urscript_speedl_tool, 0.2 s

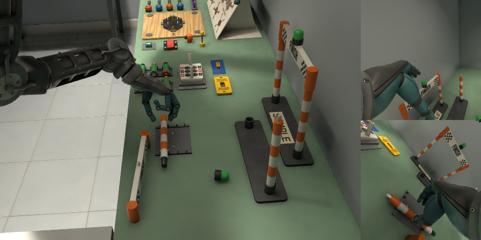R -87 685 915, 8 96 -28, 100 -7 4, 34, tips 15 22 124, 24 71 125, 6 72 126, -10 40 66. L 181 376 1005, 5 85 -53, -83 33 45, 96, tips 15 12 123, 21 -106 124, 4 -106 125, -13 -107 122. Camera 757, -3 61 79, 100 5 0

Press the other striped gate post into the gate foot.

speedl(in_tool([0.000, -0.005, 0.074, 0.00, 0.00, 0.00]), a=5) # right
rq_move(163) # right
set_thumb([0.000, 0.000, 0.000]) # right
set_index([0.000, 0.000, 0.000]) # right
set_middle([0.000, 0.000, 0.000]) # right
set_ring([0.000, 0.000, 0.000]) # right
speedl(in_tool([0.000, 0.000, 0.000, 0.00, 0.00, 0.00]), a=5) # left
rq_move(0) # left
set_thumb([0.000, 0.000, 0.000]) # left
set_index([0.000, 0.000, 0.000]) # left
set_middle([0.000, 0.000, 0.000]) # left
set_ring([0.000, 0.000, 0.000]) # left
